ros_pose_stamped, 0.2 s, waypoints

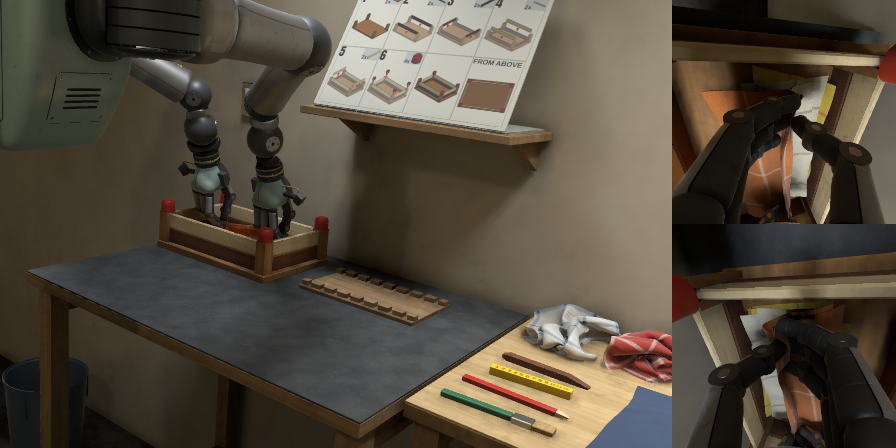R 690 -62 69, 31 -4 -95, -94 16 -31, 0, tips 0 -6 143, 23 2 144, 0 11 147, -23 2 144. L 711 124 68, 31 -3 -95, 94 -16 32, 0, tips 0 16 143, 23 6 144, 0 -1 147, -23 -9 145. Base. Camera -617 -862 480, 87 44 -24, 47 -88 9
right_pose: {position: {x: 0.6897, y: -0.0624, z: 0.0686}, orientation: {x: -0.637, y: 0.754, z: -0.115, w: 0.108}}
right_gripper: {position: 0.0000}
right_thumb: {thumb_x: 0.0000, thumb_y: -0.0062, thumb_z: 0.1428}
right_index: {index_x: 0.0230, index_y: 0.0021, index_z: 0.1438}
right_middle: {middle_x: 0.0000, middle_y: 0.0110, middle_z: 0.1472}
right_ring: {ring_x: -0.0230, ring_y: 0.0021, ring_z: 0.1440}
left_pose: {position: {x: 0.7108, y: 0.1243, z: 0.0678}, orientation: {x: 0.753, y: 0.638, z: 0.112, w: 0.114}}
left_gripper: {position: 0.0000}
left_thumb: {thumb_x: 0.0000, thumb_y: 0.0163, thumb_z: 0.1433}
left_index: {index_x: 0.0230, index_y: 0.0061, index_z: 0.1437}
left_middle: {middle_x: 0.0000, middle_y: -0.0011, middle_z: 0.1468}
left_ring: {ring_x: -0.0230, ring_y: -0.0092, ring_z: 0.1446}
base: {forward: 0.0000, left: 0.0000, turn_left: 0.000}

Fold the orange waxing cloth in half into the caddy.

right_pose: {position: {x: 0.6940, y: -0.0629, z: 0.0639}, orientation: {x: -0.637, y: 0.753, z: -0.119, w: 0.111}}
right_thumb: {thumb_x: 0.0000, thumb_y: 0.0008, thumb_z: 0.1396}
right_index: {index_x: 0.0230, index_y: 0.0026, index_z: 0.1434}
right_middle: {middle_x: 0.0000, middle_y: 0.0020, middle_z: 0.1436}
right_ring: {ring_x: -0.0230, ring_y: 0.0025, ring_z: 0.1444}
left_pose: {position: {x: 0.7147, y: 0.1238, z: 0.0643}, orientation: {x: 0.752, y: 0.638, z: 0.115, w: 0.118}}
left_thumb: {thumb_x: 0.0000, thumb_y: 0.0088, thumb_z: 0.1404}
left_index: {index_x: 0.0230, index_y: 0.0060, index_z: 0.1437}
left_middle: {middle_x: 0.0000, middle_y: 0.0061, middle_z: 0.1439}
left_ring: {ring_x: -0.0230, ring_y: -0.0092, ring_z: 0.1438}
base: {forward: 0.0000, left: 0.0001, turn_left: 0.000}
